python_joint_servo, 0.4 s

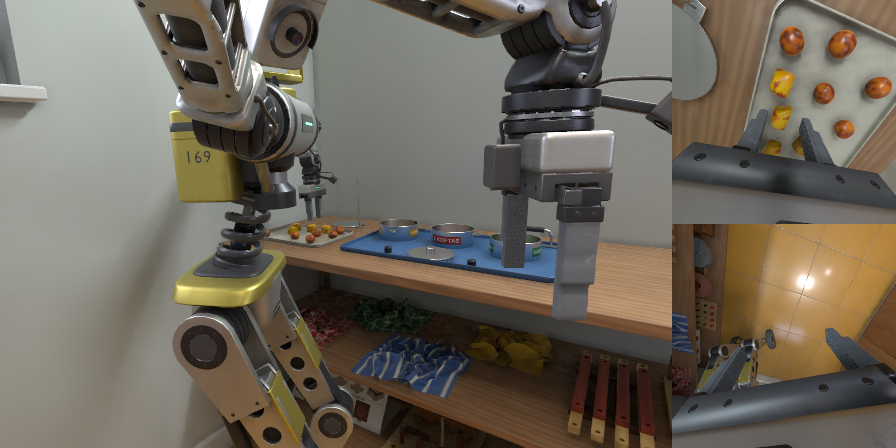R joints -16 116 8 107 112 -74 19, 376 -413 212, 0 0 -100, 0 -100 0, 110. L joints 52 128 -110 86 -50 45 -89, 8 665 67, 4 0 -100, -43 -90 -2, 46. Torso joints 414. Base. Camera 239 -756 332, -10 97 -20, 99 10 -4
right.servo_j([-0.280, 2.033, 0.135, 1.863, 1.961, -1.293, 0.334])
right.gripper.move(0.110)
left.servo_j([0.901, 2.237, -1.916, 1.505, -0.881, 0.781, -1.552])
left.gripper.move(0.046)
torso.move(0.414)
base.move(0.000, 0.000, 0.000)

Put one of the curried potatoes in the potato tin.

right.servo_j([-0.281, 2.033, 0.136, 1.862, 1.960, -1.292, 0.334])
left.servo_j([1.074, 2.227, -2.085, 1.224, -0.830, 0.902, -1.851])
